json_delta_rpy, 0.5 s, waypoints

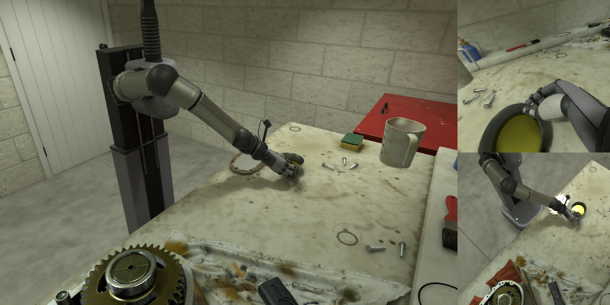R 655 20 31, 40 76 -51, 83 -54 -15, 0, tips 14 33 105, 18 47 105, 2 45 105, -10 40 102. Camera 957 -776 526, -51 72 -47, 81 58 0

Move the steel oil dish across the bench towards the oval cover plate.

{"arm": {"position": {"x": 0.4, "y": -0.1, "z": -0.4}, "rotation": {"roll": 0.1, "pitch": 0.0, "yaw": 0.0}, "grip": 0.25, "thumb": {"thumb_x": -0.9, "thumb_y": -11.4, "thumb_z": -1.0}, "index": {"index_x": -0.1, "index_y": 8.6, "index_z": -0.1}, "middle": {"middle_x": 0.1, "middle_y": 10.8, "middle_z": -0.3}, "ring": {"ring_x": 0.0, "ring_y": 14.8, "ring_z": -0.1}}}
